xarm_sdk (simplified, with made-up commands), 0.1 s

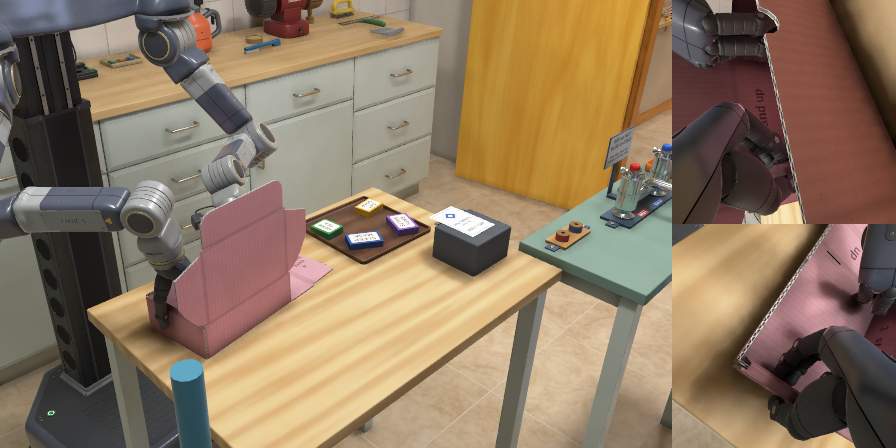R 515 -196 35, 1 -40 -92, -1 92 -40, 18, tips 16 38 122, 23 71 125, 6 71 125, -10 41 63, -21 39 57. L 564 -15 30, 62 22 -75, -34 94 -1, 0, tips 14 -36 124, 24 -48 125, 6 -46 123, -10 -43 56, -22 -42 51. Base. Camera 1304 -756 741, -53 70 -48, 79 61 1
right.set_servo_cartesian([515.0, -195.6, 34.9, -156.5, 0.1, -179.2])
right.set_gripper_position(163)
right.move_thumb(16.1, 37.8, 122.3)
right.move_index(23.2, 71.3, 125.1)
right.move_middle(6.1, 71.1, 124.7)
right.move_ring(-9.7, 40.8, 63.1)
right.move_little(-21.3, 39.3, 57.4)
left.set_servo_cartesian([564.5, -14.6, 29.6, -179.5, 41.4, -159.6])
left.set_gripper_position(0)
left.move_thumb(14.2, -35.7, 123.9)
left.move_index(23.7, -48.4, 125.1)
left.move_middle(5.8, -45.7, 123.1)
left.move_ring(-9.9, -42.8, 55.9)
left.move_little(-22.3, -41.6, 50.9)
base.move(0.0, 0.0, 0.0)

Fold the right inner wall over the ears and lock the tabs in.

right.set_servo_cartesian([516.0, -202.1, 33.2, -156.9, -0.1, -179.6])
right.set_gripper_position(133)
right.move_thumb(15.1, 38.8, 122.3)
right.move_index(22.9, 68.9, 124.6)
right.move_middle(6.1, 69.3, 124.4)
right.move_ring(-9.6, 40.1, 63.9)
right.move_little(-21.1, 39.3, 57.3)
left.set_servo_cartesian([564.0, -13.9, 12.4, -180.6, 39.9, -160.3])
left.set_gripper_position(5)
left.move_thumb(21.2, -78.7, 99.0)
left.move_index(16.0, -27.0, 113.2)
left.move_middle(3.7, -28.5, 111.6)
left.move_ring(-9.9, -43.0, 55.7)
left.move_little(-22.0, -41.6, 50.8)
